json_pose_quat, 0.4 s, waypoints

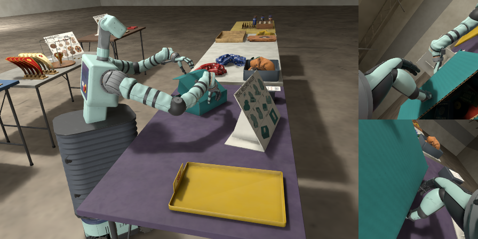R 648 -212 61, -7 21 -97, 94 33 0, 57, tips 13 4 105, 17 74 105, 3 74 105. L 588 -18 215, 25 -57 -78, -30 72 -62, 57, tips 13 -4 105, 17 -74 105, 4 -74 105. Base. Camera -165 -1576 698, 36 83 -43, 90 -42 -6
{"right": {"position": [0.648, -0.212, 0.061], "rotation": [0.092, -0.575, -0.811, -0.065], "gripper": 0.057, "thumb": [0.013, 0.004, 0.105], "index": [0.017, 0.074, 0.105], "middle": [0.003, 0.074, 0.105]}, "left": {"position": [0.588, -0.018, 0.215], "rotation": [0.067, -0.187, 0.926, -0.322], "gripper": 0.057, "thumb": [0.013, -0.004, 0.105], "index": [0.017, -0.074, 0.105], "middle": [0.004, -0.074, 0.105]}, "base": [0.000, 0.000, 0.000]}

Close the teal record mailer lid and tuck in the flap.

{"left": {"position": [0.591, -0.024, 0.180], "rotation": [0.066, -0.187, 0.925, -0.325], "gripper": 0.058}}
